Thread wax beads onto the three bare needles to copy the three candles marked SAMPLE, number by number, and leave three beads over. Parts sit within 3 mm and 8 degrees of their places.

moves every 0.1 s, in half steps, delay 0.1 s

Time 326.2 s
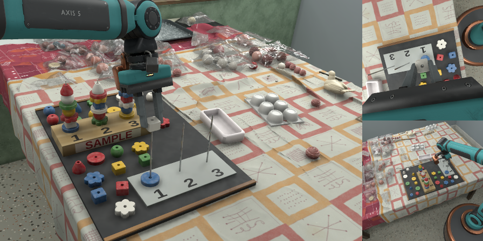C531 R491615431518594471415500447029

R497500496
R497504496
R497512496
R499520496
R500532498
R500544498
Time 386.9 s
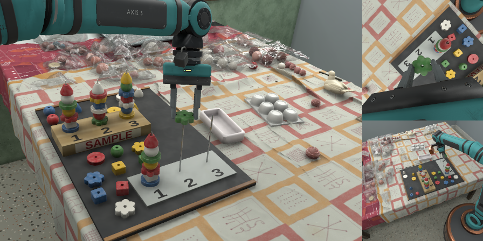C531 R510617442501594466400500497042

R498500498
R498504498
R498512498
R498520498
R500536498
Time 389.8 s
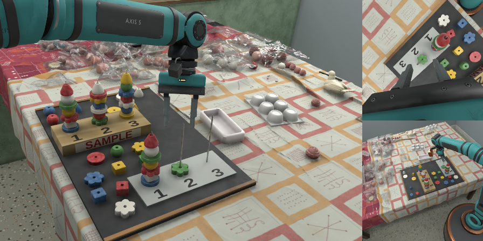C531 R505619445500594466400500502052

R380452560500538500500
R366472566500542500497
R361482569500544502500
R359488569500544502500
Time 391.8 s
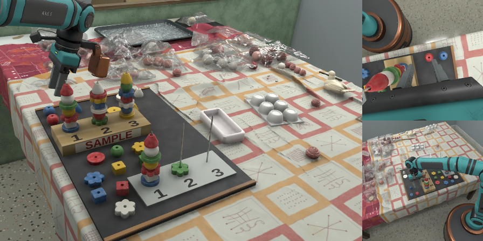C531 R414636493471594481447501585046

R473588512502510500500
R482562505
R492536501
R496516499
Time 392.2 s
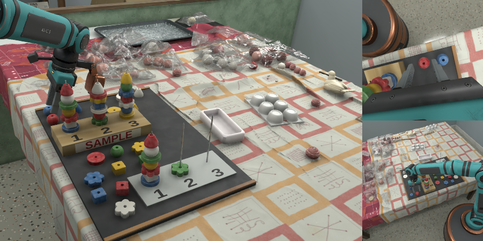C531 R410648495470594483451500587046

hold
hold
hold
R500510498
R500524498
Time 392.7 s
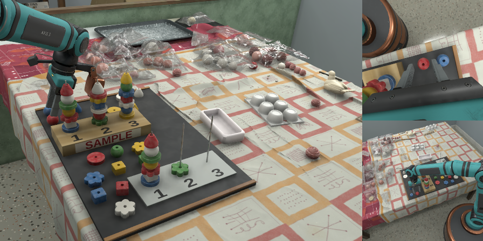C531 R410649495470594483451500587046

R500538498
R500546498
R498540498
R498530498
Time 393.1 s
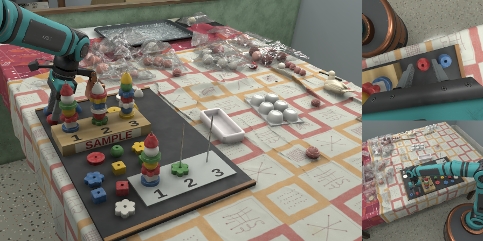C531 R410654495470594483451500587046

R498516498
hold
hold
R500498498500500500480
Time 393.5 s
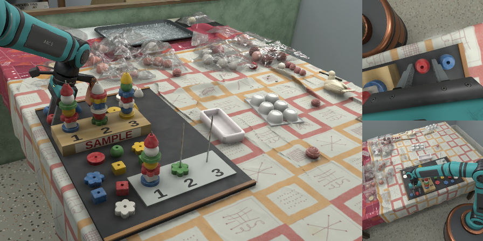C531 R410658495470594483451500587046

hold
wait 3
R500498498500500500492
hold
hold
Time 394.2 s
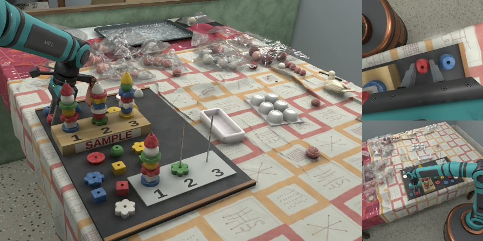C531 R410658495470594483451500587034

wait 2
R500478498
R501452496
R509414493502502500500
R516382487500506500500
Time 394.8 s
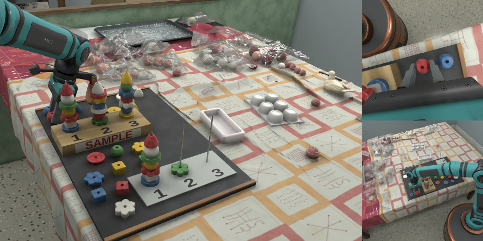C531 R411652495470594483451500587034

R526362484500508500500
R531354479500510500500
R543354475500512500500
R554360470500516500500
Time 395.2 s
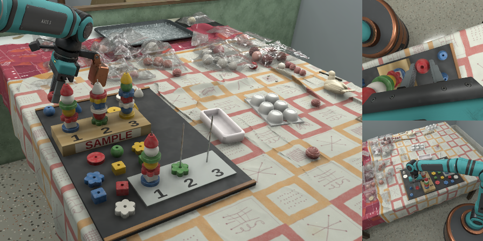C531 R415631492469594485456500590034

R569370461500520500500
R584386451498526500500
R601412443500530500500
R614442435498534500500
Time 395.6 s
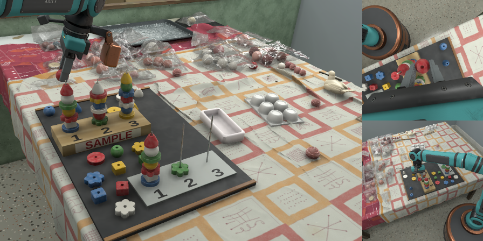C531 R428613486467594489468500595034

R625468431500538500500
R631488428500540500500
R633500428500540498500
R633504426500540498500
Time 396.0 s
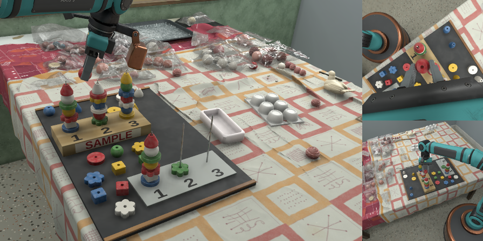C531 R447609475465594496488499599034

R633506426500540498500
R635508426500540498500
R637510425498540498500
R637510425498542498500
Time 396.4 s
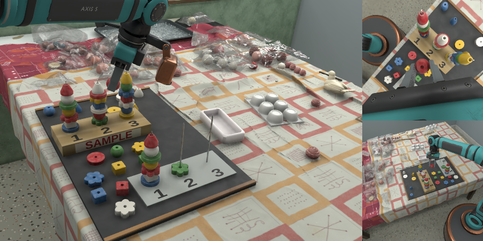C531 R468610464465594504509499600034

R637510425498542498500
R635508426500540498500
R635508426500540498500
R633508426500540498500
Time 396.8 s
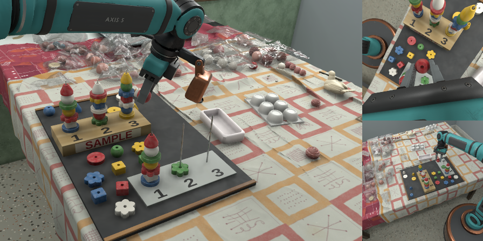C531 R489612453467594511531500595034

R625510431500538500500
R610510439500534500500
R579516458500524500500
R549520473
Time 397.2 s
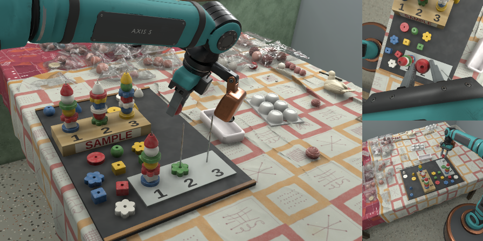C531 R507614444469594517548500588034

R522516487500506498500
hold
hold
hold
